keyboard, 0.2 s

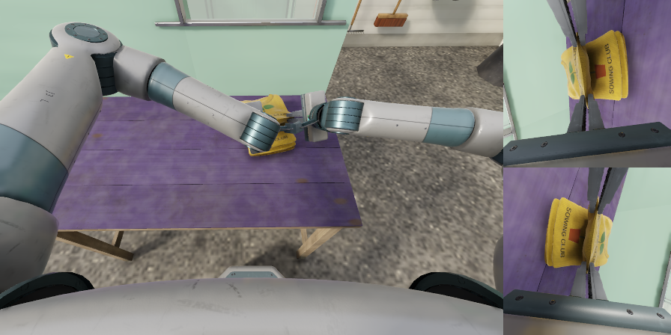R 132 522 521, -28 69 67, -16 -72 67, 6. L -1 520 488, -7 69 72, 17 72 -67, 6. Base. Head 0 58. Camera 651, 0 85 53, 100 0 0

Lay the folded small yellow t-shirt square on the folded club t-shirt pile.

R> d1 f13 s5 i1 x1 L> d2 f13 s6 x1
